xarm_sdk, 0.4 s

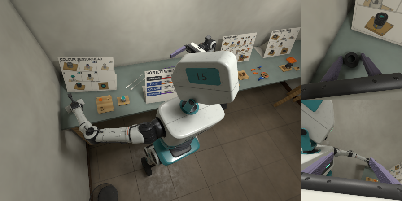R 328 -89 537, -21 98 -7, 98 20 -8, 128. L 619 619 22, 62 17 -76, 27 -96 0, 66. Base. Camera -141 393 1165, 41 -29 -86, -43 -90 10
right.set_servo_cartesian([328.2, -89.0, 536.7, -129.2, -83.7, 51.0])
right.set_gripper_position(850)
left.set_servo_cartesian([618.7, 619.5, 21.9, 179.7, -40.2, 15.9])
left.set_gripper_position(438)
base.move(0.0, 0.0, 0.0)

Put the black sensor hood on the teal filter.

left.set_servo_cartesian([618.6, 619.5, 20.6, 179.8, -40.2, 15.8])
left.set_gripper_position(173)
